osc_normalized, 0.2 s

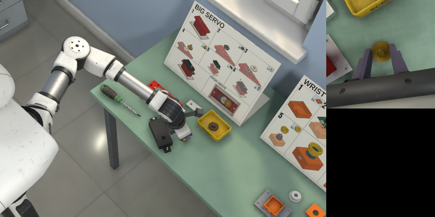R 739 -208 27, 32 -14 -94, -39 -92 0, 33. Camera 7 -647 1494, 43 33 -84, 66 -75 5

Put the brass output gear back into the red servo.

[0.000, 0.000, -0.007, 0.000, 0.000, 0.000, 1.00]
